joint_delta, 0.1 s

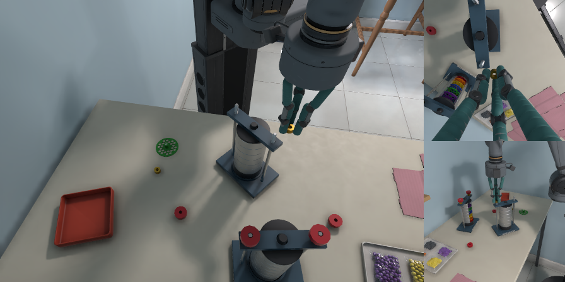R joints 34 -7 11 110 -19 69 -94, 464 -232 242, 0 -1 -100, -75 67 -1, 16. Torso joints 796. Base. Camera 668 -539 657, -50 30 -81, 54 84 -2

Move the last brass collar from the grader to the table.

R461494522561532400577493 B500500500
